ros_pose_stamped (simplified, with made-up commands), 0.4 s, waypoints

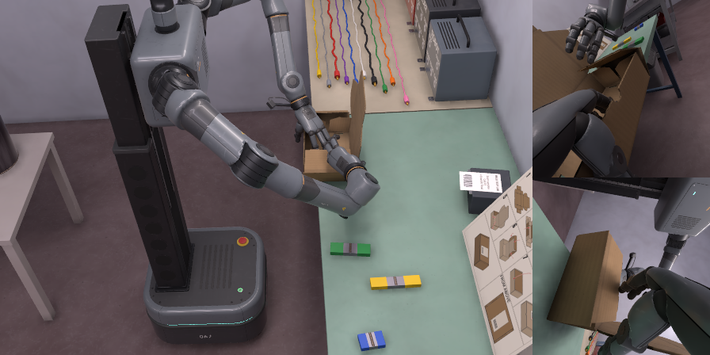R 536 -111 903, 35 83 -44, -83 49 27, 85, tips 17 -2 125, 28 99 126, 6 100 125, -17 100 121. L 427 37 809, 2 -13 -99, -59 80 -12, 96, tips 17 19 118, 29 -109 122, 6 -111 122, -18 -112 119. Base. Camera 407 -1508 2181, -6 72 -69, 100 2 -7
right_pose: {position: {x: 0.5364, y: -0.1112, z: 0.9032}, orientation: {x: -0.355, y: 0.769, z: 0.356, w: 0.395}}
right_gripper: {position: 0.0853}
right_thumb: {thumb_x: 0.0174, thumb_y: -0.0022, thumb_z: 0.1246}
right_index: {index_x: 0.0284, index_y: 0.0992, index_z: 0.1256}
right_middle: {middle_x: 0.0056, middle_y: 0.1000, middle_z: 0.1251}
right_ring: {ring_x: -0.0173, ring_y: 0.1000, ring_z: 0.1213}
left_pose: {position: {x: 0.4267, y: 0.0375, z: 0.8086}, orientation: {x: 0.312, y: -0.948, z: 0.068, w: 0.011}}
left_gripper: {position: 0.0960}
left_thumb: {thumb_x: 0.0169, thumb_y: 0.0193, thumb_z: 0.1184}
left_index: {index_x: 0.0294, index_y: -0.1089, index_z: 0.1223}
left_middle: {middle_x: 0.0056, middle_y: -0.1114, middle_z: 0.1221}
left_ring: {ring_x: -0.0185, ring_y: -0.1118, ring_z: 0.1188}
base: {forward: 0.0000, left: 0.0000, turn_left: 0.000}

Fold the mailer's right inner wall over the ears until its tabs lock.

right_pose: {position: {x: 0.5344, y: -0.1105, z: 0.9020}, orientation: {x: -0.349, y: 0.775, z: 0.348, w: 0.397}}
right_gripper: {position: 0.0702}
right_thumb: {thumb_x: 0.0168, thumb_y: 0.0063, thumb_z: 0.1257}
right_index: {index_x: 0.0278, index_y: 0.0907, index_z: 0.1258}
right_middle: {middle_x: 0.0056, middle_y: 0.0944, middle_z: 0.1246}
right_ring: {ring_x: -0.0165, ring_y: 0.0931, ring_z: 0.1213}
left_pose: {position: {x: 0.4225, y: 0.0389, z: 0.7989}, orientation: {x: 0.310, y: -0.949, z: 0.049, w: 0.028}}
left_thumb: {thumb_x: 0.0162, thumb_y: 0.0195, thumb_z: 0.1186}
left_index: {index_x: 0.0293, index_y: -0.1112, index_z: 0.1205}
left_middle: {middle_x: 0.0056, middle_y: -0.0977, middle_z: 0.1252}
left_ring: {ring_x: -0.0182, ring_y: -0.1111, ring_z: 0.1181}
